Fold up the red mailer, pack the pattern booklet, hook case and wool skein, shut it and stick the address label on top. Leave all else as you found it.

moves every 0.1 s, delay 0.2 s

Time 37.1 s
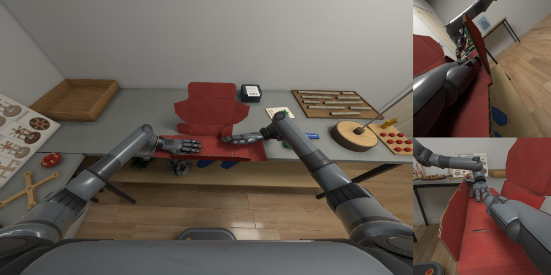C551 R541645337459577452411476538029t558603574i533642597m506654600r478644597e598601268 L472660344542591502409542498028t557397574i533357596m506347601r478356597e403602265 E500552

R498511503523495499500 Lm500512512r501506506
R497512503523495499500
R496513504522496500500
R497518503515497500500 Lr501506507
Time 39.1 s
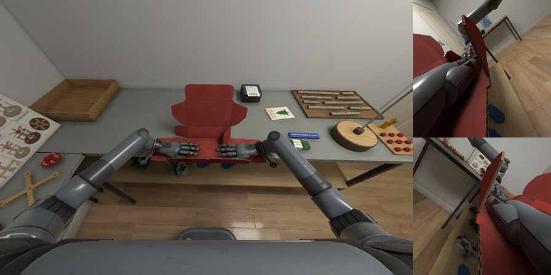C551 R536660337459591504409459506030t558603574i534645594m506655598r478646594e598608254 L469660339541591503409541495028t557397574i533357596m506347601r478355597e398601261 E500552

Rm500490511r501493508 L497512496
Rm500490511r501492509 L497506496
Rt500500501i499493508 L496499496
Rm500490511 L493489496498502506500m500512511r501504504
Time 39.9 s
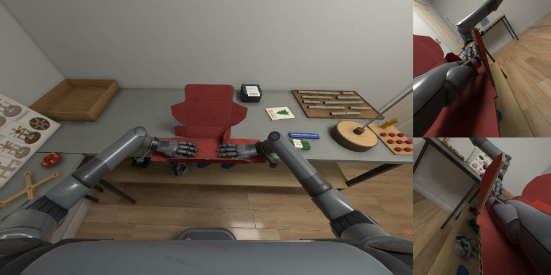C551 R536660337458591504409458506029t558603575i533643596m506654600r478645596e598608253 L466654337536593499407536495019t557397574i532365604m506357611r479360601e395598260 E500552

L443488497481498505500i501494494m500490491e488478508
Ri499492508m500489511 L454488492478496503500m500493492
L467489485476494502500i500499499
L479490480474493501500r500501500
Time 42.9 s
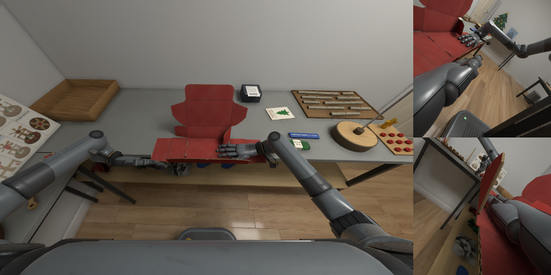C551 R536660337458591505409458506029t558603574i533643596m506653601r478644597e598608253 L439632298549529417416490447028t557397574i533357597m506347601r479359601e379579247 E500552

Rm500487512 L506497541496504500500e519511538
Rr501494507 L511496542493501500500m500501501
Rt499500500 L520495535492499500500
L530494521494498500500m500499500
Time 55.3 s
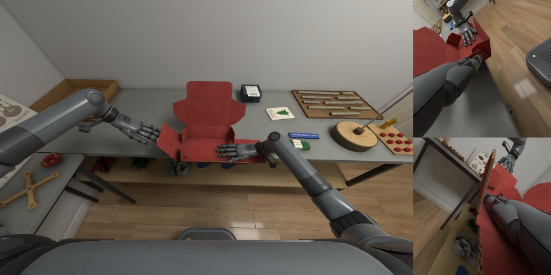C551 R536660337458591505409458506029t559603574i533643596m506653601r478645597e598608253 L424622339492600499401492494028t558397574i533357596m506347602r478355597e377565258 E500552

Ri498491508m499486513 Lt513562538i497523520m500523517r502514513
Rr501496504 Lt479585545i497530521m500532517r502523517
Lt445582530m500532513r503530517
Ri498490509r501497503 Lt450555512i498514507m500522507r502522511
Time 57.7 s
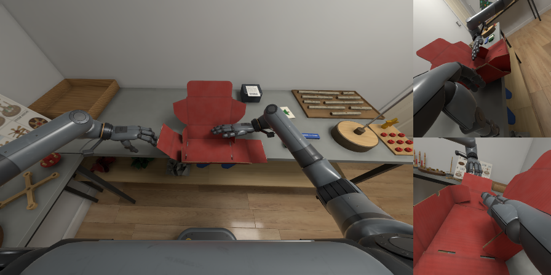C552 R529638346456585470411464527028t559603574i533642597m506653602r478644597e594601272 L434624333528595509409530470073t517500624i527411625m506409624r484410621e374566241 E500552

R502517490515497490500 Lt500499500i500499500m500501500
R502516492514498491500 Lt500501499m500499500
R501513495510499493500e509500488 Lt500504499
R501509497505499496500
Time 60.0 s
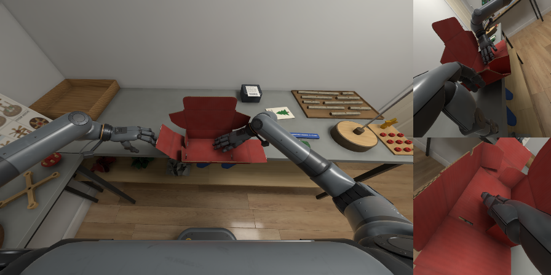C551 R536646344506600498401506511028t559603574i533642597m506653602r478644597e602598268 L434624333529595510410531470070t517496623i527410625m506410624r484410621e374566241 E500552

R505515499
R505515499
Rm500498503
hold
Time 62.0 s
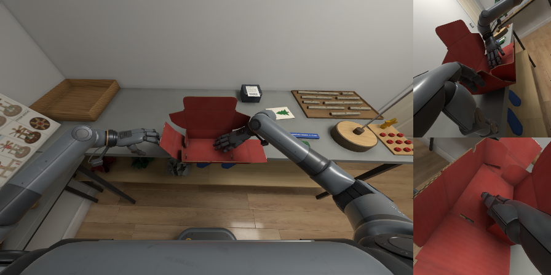C551 R537646344509600498401509510029t559603574i533642597m506654600r478644597e602597270 L444623330536592518418540460070t517496623i527410625m506410624r484410621e382587230 E500552

L534500491503486495500
Rm500494507 L533500491502486497500i501492499
R502516498m500494507 L531499492503486498500i501489499e528528475
R500515496m500494507r500499502 L526498493503485499500i501487498e532529476
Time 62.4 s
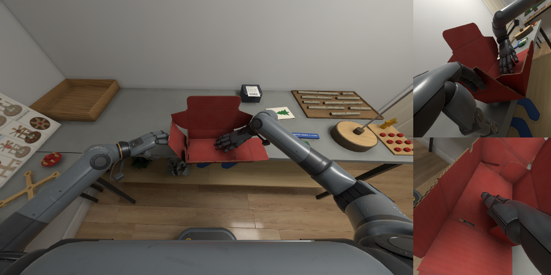C551 R538646344508600498401508511029t559603574i533642597m506654599r478644597e602597269 L457622326541586532433552446066t517496623i527418625m506410624r484410621e385590219 E500552

R500515495m500493509r500499502 L523498494502484500500i501485498e530524480
R500516495 L526500494502482500500i502484498e546531476
R500517496m500492511 L532503495503479500500i502483498e576540467
R501517496m500490513 L534504499502477500500i502482497e593536468
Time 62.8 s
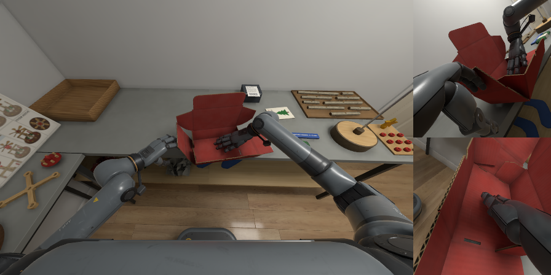C551 R539647345505600496401505513031t559603574i533643596m506657596r478645596e602597269 L467622322535583544449556435066t517496623i527418625m506410624r484410621e396600208 E500552

R501517495m500486516 L532505506501480501500i502483497e589525480
R500519494m500485516 L527507513500485502500i502484497e567517497
Ri500498502m500485516r500497503 L519506520498492502500e530515517
R498520494i500498503m500484517 L514505523496498502500t500498500i500496499r500502500e501516530
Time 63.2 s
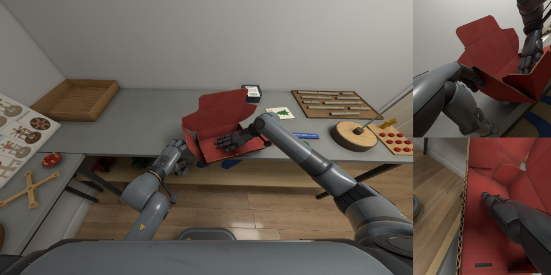C551 R539648345503600497401504514032t559603574i533644595m506658595r478646595e602598268 L477623321521580556474560424069t517496623i527411625m506410624r484410621e430613194 E500552

Rm500485516r500497504 L510505523495500503500t500493500i500503500m500502500e489516536
R499521492i500497503m500484516r500497504 L509506520493500505500t500485500i499508500m500504500r500505500e486513536
R500518493i500498502m500484516 L506509514490500506500t501475498i499513500m500508500
Rm500484517r500498503 L503512506487501505500t501476497i499515499m500510499r501505500
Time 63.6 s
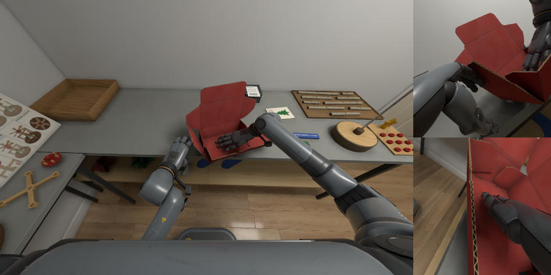C551 R540649345502600497401503515030t559603574i533643596m506656598r478645596e603598267 L482624327518581556480559422066t517494623i527412625m506410624r484411621e436617201 E500552

R500516493m500481519 L506511503485501505500t500507500i500500499m500504500
Rm500480520r500497504 L511511503484501505500t499515502i500495500m500501501r500504500
Rm500481519r501496504 L513512504482501505500t499515501i501493500r500502500
Rr501495505 L510512505482501505500t500505500i500496500e501506541
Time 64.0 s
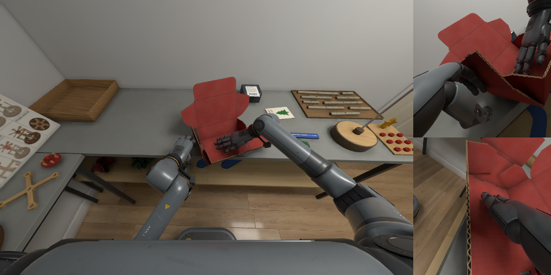C551 R539649345503600497401503514031t559603574i533643596m506657596r478646595e602598267 L484629330512590541476543413034t517473622i526425624m506420624r484417621e432621214 E500552

Rm500480519r501496504 L502512505483499505500e494503539
Ri500498502m500480520r501494506 L496510504487498504500m500500499e498501526
hold
R502517493m500480520
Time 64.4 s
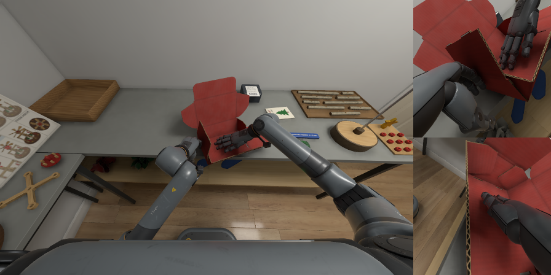C551 R539649345502600497401503514030t559603574i533643596m506656597r478645595e601598267 L488634330505598517473518405052t517487623i527418624m506419625r484418621e433624230 E500552

Rm500479520r501494506 Li500501500
Rm500477521 L500501502
Rm500476522
Rm500476522r501494506
Rm500475522r501494506 Li500501500
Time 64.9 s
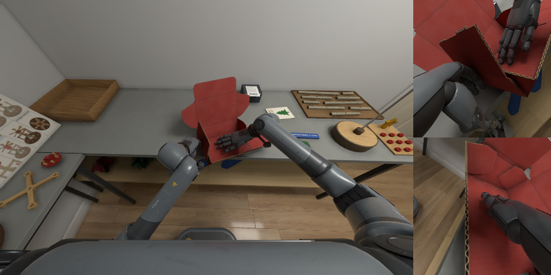C551 R539649345502600497401502514029t559603574i533642597m506655598r478644597e602598267 L487635330504599512474512404052t517487623i527418624m506419624r484418621e433624232 E500552

Rr501494506 L501502503
Rm500474522r501494506
Rm500474523 L500501502i500500501
Rm500473523 L500501501499500501500i500500501
Ri500501499r501495506
Rm500473523
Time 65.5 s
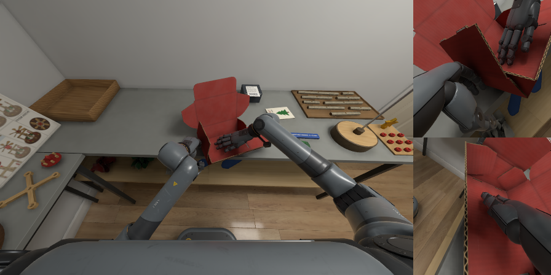C551 R539649345502600498401502514029t559603574i533641598m506655599r478643597e602598267 L487635330504599512474512404052t517487623i527419625m506419624r484418621e433624232 E500552

Rm500472523r501495506 L505501502
Rr501496505 L512501501499501500500t500501500e499500508
Rm500472523r500497504 L520501499499503500500i500499499e500500512
L525501499499503500500e502500515
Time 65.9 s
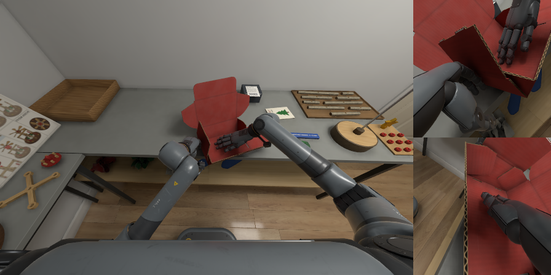C551 R539649345502600498401502514029t559603574i533642597m506654600r478643598e602598267 L488635330503599511474512404052t517487623i527419625m506419624r484418621e434624233 E500552

Rm500471523 L531501498498503500500e504499519
Rr501496504 L534501498498504501500e500498524
Rr500498502 L533502498498506500500i501492500e500498523
Rr500499500 L529503499497509500500t500498500i501492501m500501500r500502500
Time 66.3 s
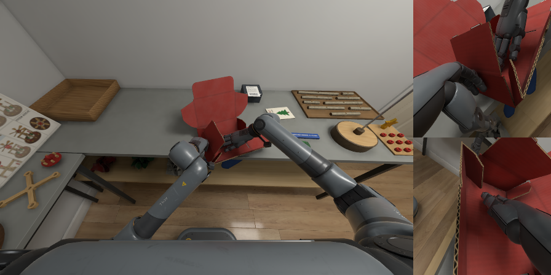C551 R539648345502600498401502514028t559603574i533642597m506653601r478642600e602598267 L497635330502599510472510405050t517488623i526425624m506419624r484418621e435624240 E500552

Rr500501499 L520504501497516500500i501489502m500502500
Rm500474519r501500500 L509506504497525499500i501490502m500501500
Rm500476518r500502497 L501507507496530500500i501490502r500504500
Rm500477518r500503497 L497506510496530500500t500493500i500496502m500500501r501506500
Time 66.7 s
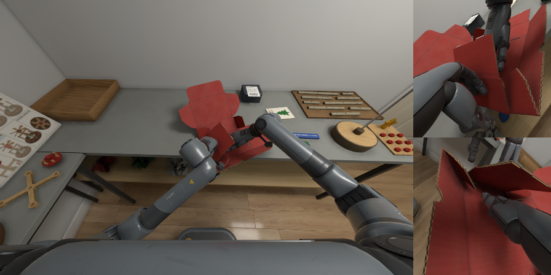C551 R540648346501600499401501514027t559603574i533642597m506650604r479641601e603598268 L505634329502600509461509408044t517487623i525433622m506419624r484420621e434623248 E500552

Rm500478518 L495505513496526501500t501483498i500503500m500501500
Rm500478517 L494505516497523502500t502476495i499511498m500502500r501505500
L491505519497522502500t502475493i499513497m500503500
R499520495m500477519 L488504520497520502500t501484496i499512498m500501501r501509500
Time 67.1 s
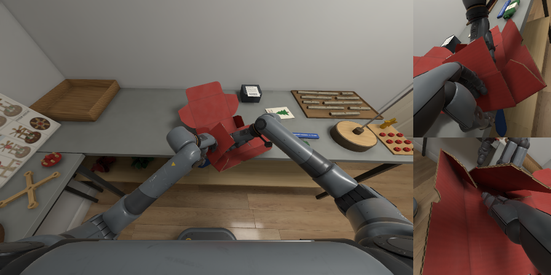C551 R539648346501600498401501514027t559603574i533642597m506651604r478644597e602598268 L503633332505600505428507431033t517480623i526431624m506429623r485425621e423618255 E500552

Rm500477519 L490504521497517502500t501487496i499511498m500501501r501510500
R499520494 L493506521497513503500t501488496i499511497m500504500r501509500
Rm500478519 L496507517497508503500t501492498i499509498m500502501r501507500
L497506512t500499500i500506499m500498502r501506500
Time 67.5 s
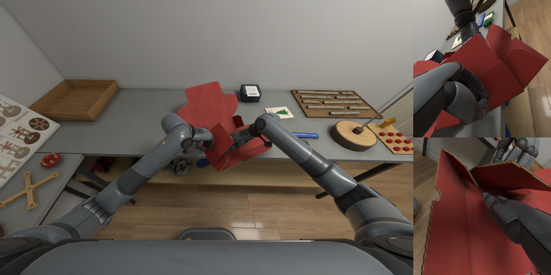C551 R539648345501600498401501513028t559603574i533642597m506652602r478644597e602598268 L499634338503600502411503455000t519456618i524445622m506437621r486434621e418612265 E500552

L496505506500501497500t500505502i500503500m500495503r501506500
Rm500478519 L494503503502500494500t499511504i500499502m500494504r500505500
L494502502502500495500i500499501
L496502502501500497500t500503501i500501500m500497501r500502500
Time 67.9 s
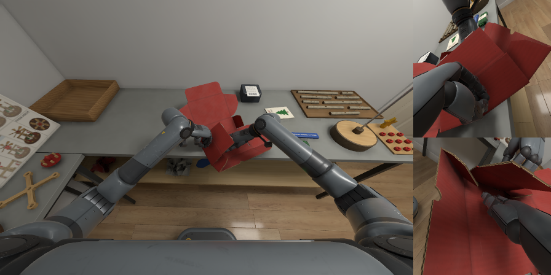C551 R539648345501600498401501513028t559603574i533642597m506653602r478644597e602598268 L497635342502600501408502462000t518458619i524447623m506442621r486442621e418610269 E500552

Lt502486495i499509496m500503499r500502500
Rm500479518 L499503503t503474489i499516493m500506498
L499503503499500500500t503475489i499515493m500506498
R498520494 Lt503484493i499511495m500502500
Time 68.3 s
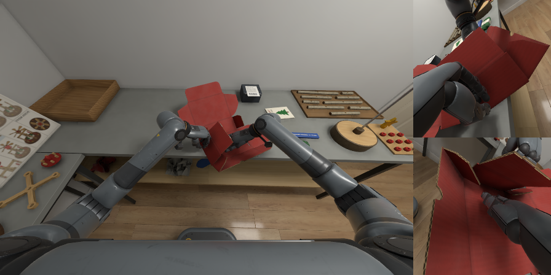C551 R539648345501600498401501513028t559603574i533642597m506652602r478644597e602598267 L496635342507600503408508462001t517462621i524448623m506441623r487446621e416611266 E500552

L500502503t502493497i499508497m500499501r500501500
Rm500479518 Lt501500500i500505499m500498502r500502500
Lt500508502i500500501m500496502
hold
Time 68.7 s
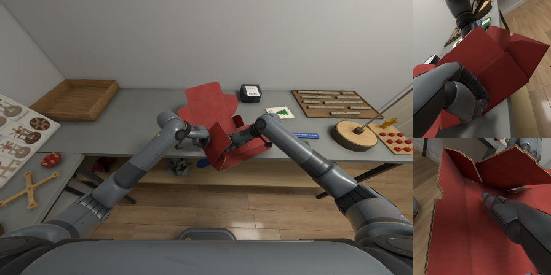C551 R539648345501600498401501513028t559603574i533642597m506652602r478644597e602598267 L496635342507600503408508462000t516456620i524448624m506445622r487447621e416611266 E500552

Rm500480517
Lt502493498i500506498m500499500
Lt503480493i499513495m500503499
Lt504473488i499516492m500505498
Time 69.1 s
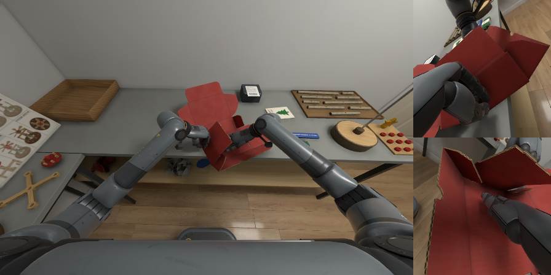C551 R539648345501600498401501513028t559603574i533642597m506652602r478644597e602598267 L496635342507600503408508462000t516463621i524448624m506444623r487449621e416611266 E500552

R498519494 Lt503482492i499512494m500503499
Lt503492496i499509496m500500501
L498503502t502500499i500504498m500498501
L493501499499499500500t501507502i500500501m500496502
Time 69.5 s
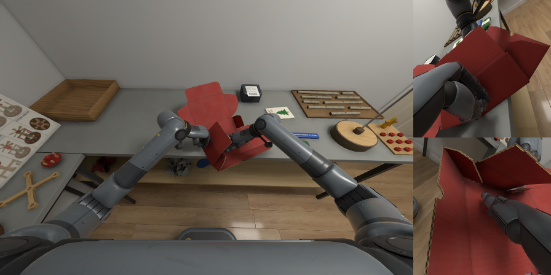C551 R539648345501600498401501513028t559603574i533642597m506653601r478644597e602598267 L496635342508600503408508462000t515455620i524449624m506446622r487449621e416611266 E500552

L486497494499496500500t500508503i501492502m500498502r500495500
R498519494m500480518 L477493489500494500500
L471489486500493500500t500506502i501490501m500498501r499493500
L471482485i500496499m500497500
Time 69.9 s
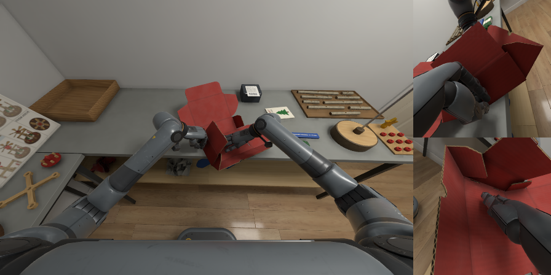C551 R539648345501600498401501513028t559603574i533642597m506653601r478644597e602598267 L492633339508600503409508458002t516463622i524445626m506443625r487446621e414611263 E500552

L474476486i500498499r500497500
L475469487500500499500t501503500i500498499m500497499r500496500
L476465488500501499500t501502500m500498500
L484460492499502499500t501504500i500496500m500495500r500495500
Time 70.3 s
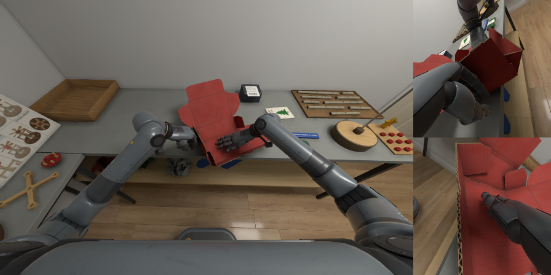C551 R539649345501600498401501513029t559603574i533642597m506653601r478645597e602598267 L480624332508600504412509454010t516467623i525439625m506441625r486441621e406610255 E500552

L495457498t500502500i500498500m500497500r500497500
Rm500479519 L509460505t500505500i500496500m500494500r500495500e506492529
Rr500498502 L520467509t500502500i500498500m500498500r500498500e513493535
Rm500478519r500499500 L521478511t500505500i500495500m500495500r500495500
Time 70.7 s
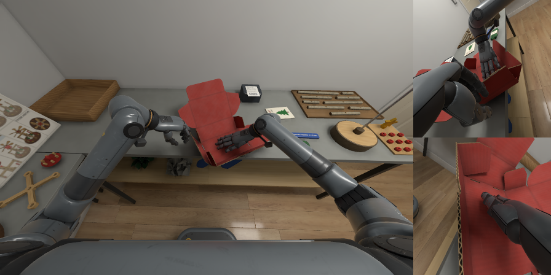C551 R539649345501600498401501513029t559603574i533642597m506654601r478645597e602598267 L476605328509599504411510455018t517471623i525436625m506436624r486436621e401606256 E500552

Rr500498501 L516489510t500502500i500498500m500498500r500498500
Rr500500499 L509497507t500506500i501494500m500494500r499494500
Rr500501500 L502501504
hold
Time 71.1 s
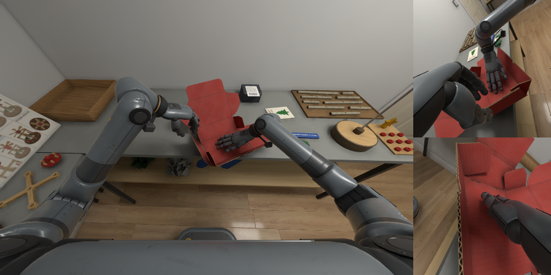C551 R539649345501600498401501513028t559603574i533642597m506653601r478643597e602598267 L484596331509600504411509455026t517475623i525432625m506432624r485431621e405603269 E500552

hold
Rr500500499
Rr500501498 Lt500502500i500498500m500498500r500498500
Rm500478519 Lt500503500i500497500m500497500r500497500
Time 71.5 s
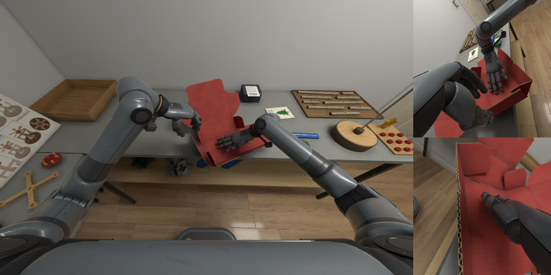C551 R539649345501600498401501513028t559603574i533642597m506653601r478645597e602598267 L484597331509600504411510455035t517479623i526427625m506427625r485427621e406603269 E500552

Rr500501499
hold
Rr500501498 Lt500502500i500499500m500498500r500498500
Rr500502496 Lt500503500i500497500m500497500r500497500
hold
Rr500501499
Rr500501498 Lt500502500i500499500m500499500r500499500
Lt500503500i500497500m500497500r500497500
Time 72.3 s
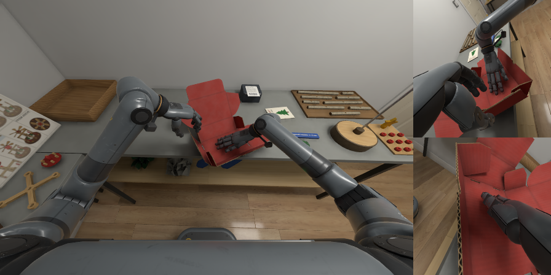C551 R539649345501600498401501513028t559603574i533642597m506653601r478644598e602598267 L484597331509600504411510455045t516484623i526422625m506422625r485422621e406603269 E500552

hold
Rr500501498
Rm500478519 Lt501502500i500499500m500499500r500499500
Lt501504500i500497500m500497500r500497500
Rr500502497
hold
Rr500502496
Rr500502496
Rr500502495
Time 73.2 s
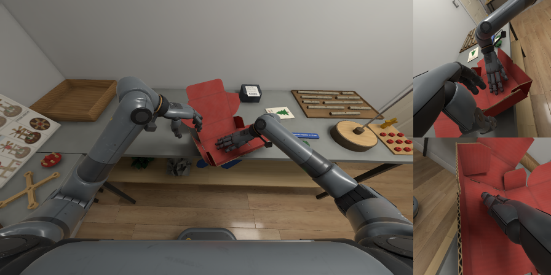C551 R539649345501600498401501513028t559603574i533642597m506653601r478643598e602598267 L484597331509600504411510455057t517490623i527417625m506416625r484416621e406603269 E500552

Rr500503494
hold
Rm500477520r500500501
Rr500499502
Rr500498504
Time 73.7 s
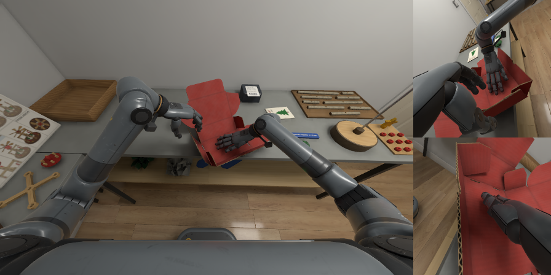C551 R539649345501600498401501513028t559603574i533642597m506653601r478646593e602598267 L484597331509600504411510455057t517490623i527417625m506416625r484416621e406603269 E500552

hold
L498501503
L497502504
hold
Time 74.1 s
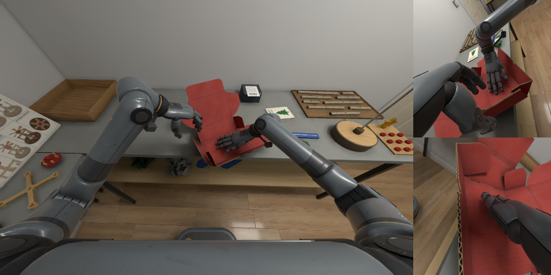C551 R539649345501600498401501513029t559603574i533642597m506653601r478645596e602598267 L484597331509600504411510455057t517490623i527417625m506416625r484416621e406603269 E500552

hold
hold
L502508503501500499500
Rm500476520 L505515504501500498500t500497500i500502500m500503500r500503500
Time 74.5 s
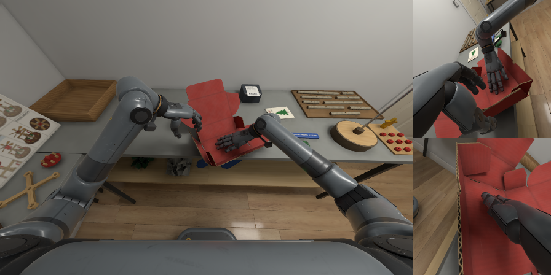C551 R539649345501600498401501513028t559603574i533642597m506653601r478644597e602598267 L484597331509600504411510455057t517490623i527417625m506416625r484416621e406603269 E500552

L506519505501500497500t500495500m500501500
L506521505501500497500t500491500i500504500m500502500r500505500
L504519504501500498500t500496500i500504500m500504500
L502516503501500499500t500498500i500502500m500502500r500505500
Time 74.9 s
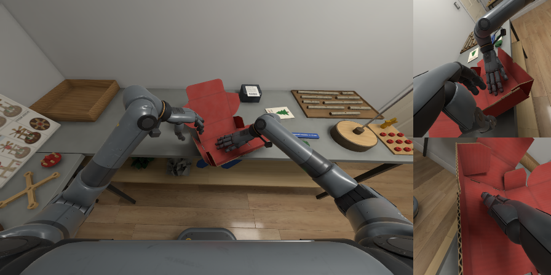C551 R539649345501600498401501513028t559603574i533642597m506653601r478644597e602598267 L487603332512599506412513455052t517487623i527418625m506418625r484419621e406605266 E500552

L501514503t500493499i500504499m500503499
L500514503500500499500t500497500i500505500m500504500r500504500
L500514503t500497500m500505500r500505500
L500514503500500499500t500498500i500504500r500505500
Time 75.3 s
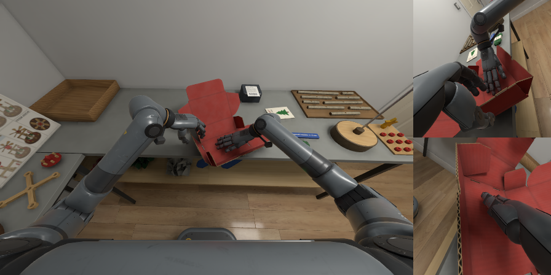C551 R539649345501600498401501513028t559603574i533642597m506653601r478644597e602598267 L488609333514599507412515455042t517480623i526423624m506421624r485424621e407608263 E500552

L500512503t500497500i500505500m500505500r500505500
L500509503500500499500i500505500m500505500r500505500
Lt500498500i500505500m500505500r500505500
Lt500497500i500505500m500505500r500505500
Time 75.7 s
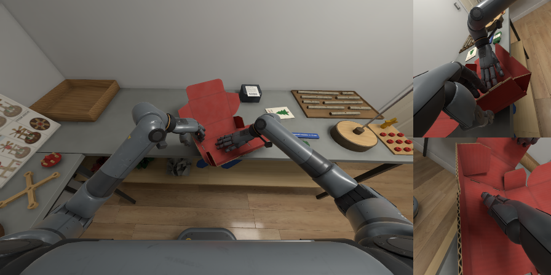C551 R539649345501600498401501513028t559603574i533642597m506653601r478644597e602598267 L488614333515599508412517456033t517478623i526429625m506427624r485430621e407609260 E500552

R499518494 Li500505500m500505500r500505500
R498514494 Lt499497500i500505500m500505500r500505500
R497505495 Lt499497500i500505500m500505500r500505500
R497495497495497489500 Lt500497500i500505500m500505500r500505500
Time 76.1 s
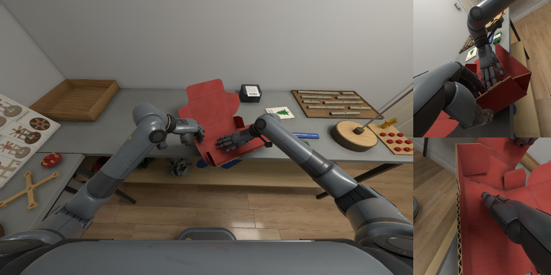C551 R539648345501600498401501513028t559603574i533642597m506652602r478644597e602598267 L489614333515599508412517456024t517475623i525435625m506434624r486436621e407609259 E500552

R500484501495496494500m500481516 Lt500496500i500505500m500505500r500505500
R504474506497495500500m500481514 Lt500496500i500505500m500505500r500506500
R506465513498494508500m500491506 L501500500t500496500i499505500m500505500r501506500
R507464515499494513500m500513490 L501500500t500496500i499505500m500505500r500505500
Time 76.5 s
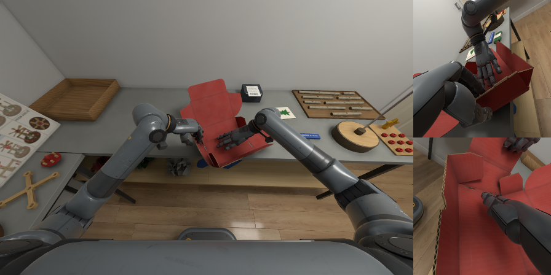C552 R539642344503600493401504510019t559603574i533642597m506634618r478644597e602596269 L489614332515599507412517456014t517471623i525441625m506440625r486442621e408609258 E500552

R505474512499496510500m500519485 Lt500496501i499506500m500505500
R502486507499498506500m500516486 Lt500496501m500505500
R500494503m500509491 Lt500495500
Rm500506493 Lt500497499i500503499m500501500r500502500
